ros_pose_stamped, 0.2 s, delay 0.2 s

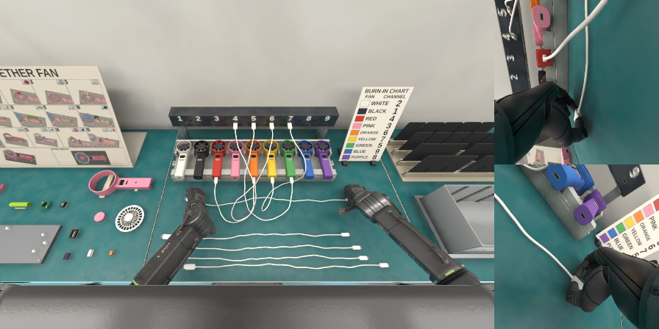R 429 -382 -1, 0 -21 -98, 100 -3 0, 3, tips 15 27 90, 16 49 91, 5 36 61, -8 34 55, -18 33 49. L 429 212 2, 22 65 -73, -95 30 -1, 6, tips 14 -26 90, 15 -53 92, 5 -37 62, -8 -34 55, -18 -33 50. Base. Head 0 56. Camera 123 -2 696, 56 0 -83, 0 -100 0
right_pose: {position: {x: 0.4294, y: -0.3817, z: -0.0015}, orientation: {x: 0.712, y: 0.694, z: -0.074, w: 0.074}}
right_gripper: {position: 0.0032}
right_thumb: {thumb_x: 0.0147, thumb_y: 0.0268, thumb_z: 0.0899}
right_index: {index_x: 0.0157, index_y: 0.0487, index_z: 0.0909}
right_middle: {middle_x: 0.0052, middle_y: 0.0365, middle_z: 0.0613}
right_ring: {ring_x: -0.0082, ring_y: 0.0335, ring_z: 0.0547}
right_little: {little_x: -0.0180, little_y: 0.0328, little_z: 0.0494}
left_pose: {position: {x: 0.4288, y: 0.2116, z: 0.0021}, orientation: {x: -0.551, y: 0.750, z: 0.211, w: 0.299}}
left_gripper: {position: 0.0059}
left_thumb: {thumb_x: 0.0142, thumb_y: -0.0263, thumb_z: 0.0904}
left_index: {index_x: 0.0149, index_y: -0.0528, index_z: 0.0920}
left_middle: {middle_x: 0.0052, middle_y: -0.0367, middle_z: 0.0620}
left_ring: {ring_x: -0.0082, ring_y: -0.0341, ring_z: 0.0550}
left_little: {little_x: -0.0182, little_y: -0.0329, little_z: 0.0501}
base: {forward: 0.0000, left: 0.0000, turn_left: 0.000}
head: {pan: 0.000, tilt: 0.976}

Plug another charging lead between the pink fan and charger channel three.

right_pose: {position: {x: 0.4296, y: -0.3814, z: -0.0012}, orientation: {x: 0.712, y: 0.694, z: -0.074, w: 0.074}}
right_gripper: {position: 0.0000}
right_thumb: {thumb_x: 0.0151, thumb_y: 0.0295, thumb_z: 0.0890}
right_index: {index_x: 0.0156, index_y: 0.0463, index_z: 0.0911}
right_middle: {middle_x: 0.0052, middle_y: 0.0365, middle_z: 0.0571}
right_ring: {ring_x: -0.0081, ring_y: 0.0335, ring_z: 0.0516}
right_little: {little_x: -0.0174, little_y: 0.0328, little_z: 0.0462}
left_pose: {position: {x: 0.4276, y: 0.2130, z: -0.0003}, orientation: {x: -0.551, y: 0.750, z: 0.213, w: 0.298}}
left_gripper: {position: 0.0024}
left_thumb: {thumb_x: 0.0152, thumb_y: -0.0283, thumb_z: 0.0894}
left_index: {index_x: 0.0158, index_y: -0.0487, index_z: 0.0901}
left_middle: {middle_x: 0.0052, middle_y: -0.0367, middle_z: 0.0590}
left_ring: {ring_x: -0.0082, ring_y: -0.0341, ring_z: 0.0520}
left_little: {little_x: -0.0172, little_y: -0.0329, little_z: 0.0481}
base: {forward: 0.0000, left: -0.0001, turn_left: 0.000}
